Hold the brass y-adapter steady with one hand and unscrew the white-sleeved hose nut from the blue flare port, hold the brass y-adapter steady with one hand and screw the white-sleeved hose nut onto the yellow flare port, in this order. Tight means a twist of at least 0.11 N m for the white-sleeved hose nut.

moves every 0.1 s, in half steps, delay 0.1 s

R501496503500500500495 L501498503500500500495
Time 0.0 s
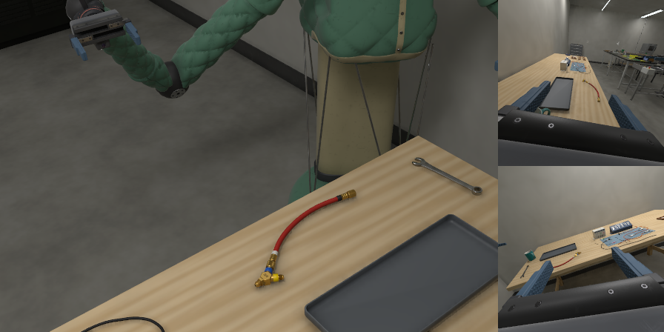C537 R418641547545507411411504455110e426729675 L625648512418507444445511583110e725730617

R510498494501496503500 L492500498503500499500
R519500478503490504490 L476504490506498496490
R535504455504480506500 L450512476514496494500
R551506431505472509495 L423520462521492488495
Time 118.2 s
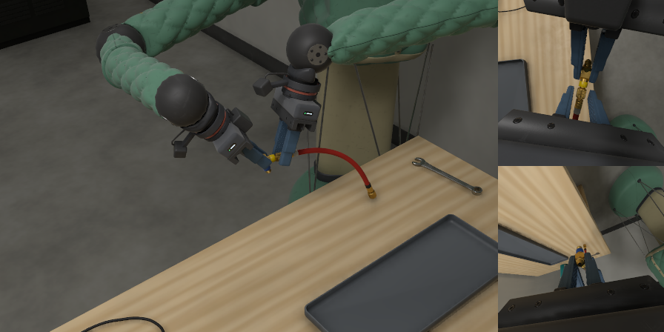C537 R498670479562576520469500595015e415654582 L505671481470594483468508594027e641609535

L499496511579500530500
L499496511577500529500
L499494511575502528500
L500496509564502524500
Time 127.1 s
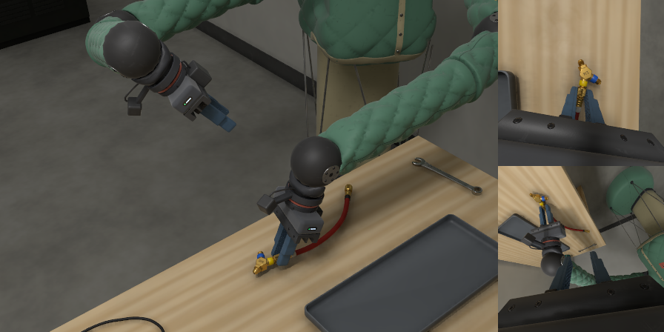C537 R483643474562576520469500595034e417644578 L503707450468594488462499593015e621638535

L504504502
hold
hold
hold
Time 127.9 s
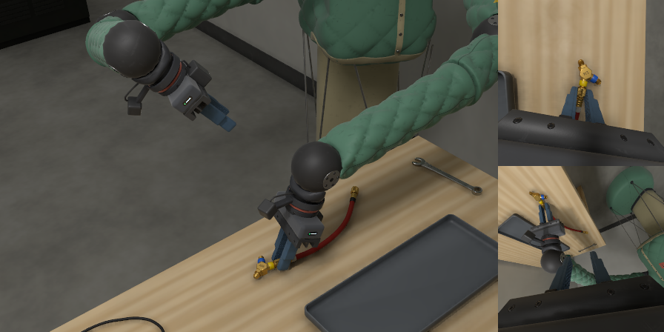C537 R483643474562576520469500595034e417644578 L503709450468594487462500593015e621639535

L501496503500500500517
hold
hold
hold
L507486503500500500503
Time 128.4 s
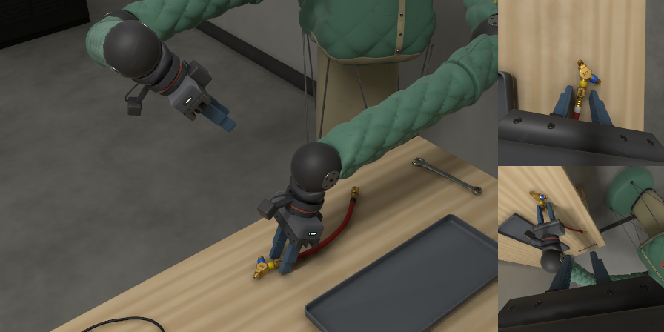C537 R483643474562576520469500595034e417644578 L503709450468594487462500593032e621639535

L511468505
L518444509500498500503
L521422512
L523408513500500500504
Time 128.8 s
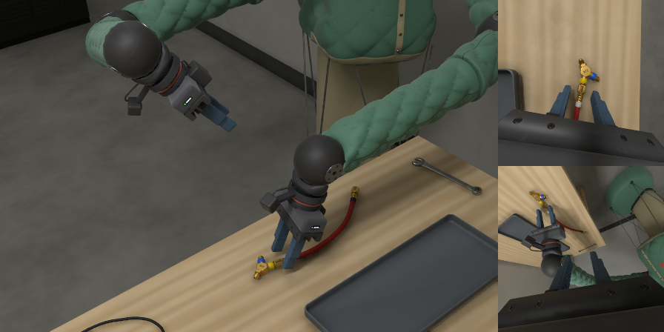C537 R483643474562576520469500595034e417644578 L504704451468594487462500592038e624636534

L522406510
L517422511500500500503
L513442506
L506468505
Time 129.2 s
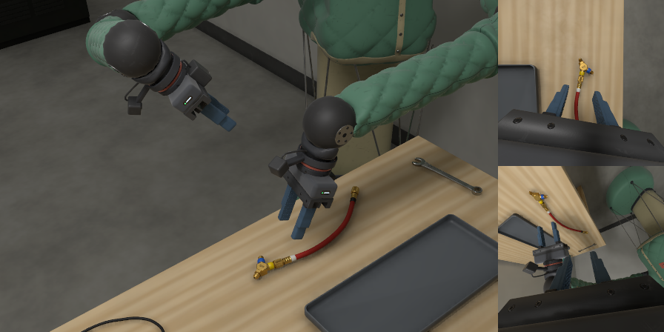C537 R483643474562576520469500595034e417644578 L508686452468594487461500592045e630626534

hold
L503494504
hold
hold
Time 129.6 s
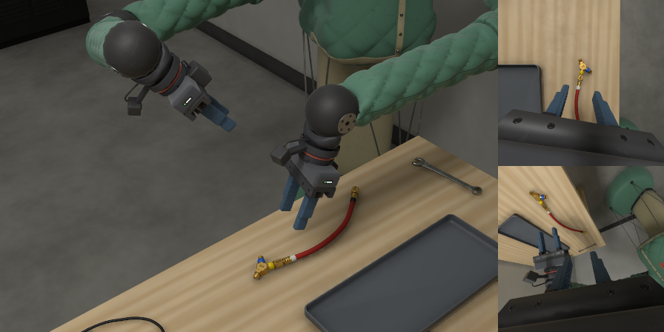C537 R483643474562576520469500595034e417644578 L509683453468594487461500592045e631624534

hold
hold
hold
hold
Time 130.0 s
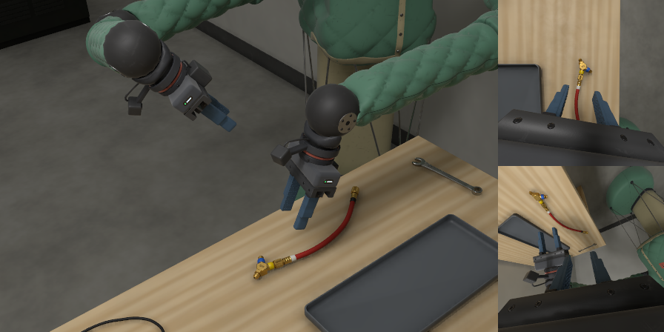C537 R483643474562576520469500595034e417644578 L509683453468594487461500592045e631624534

hold
hold
hold
hold
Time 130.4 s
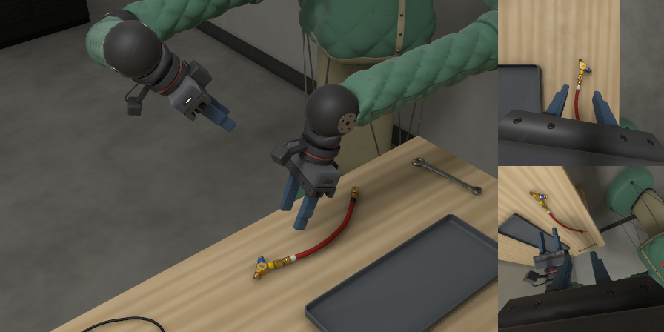C537 R483643474562576520469500595034e417644578 L509683453469594487461500592045e631624534

done
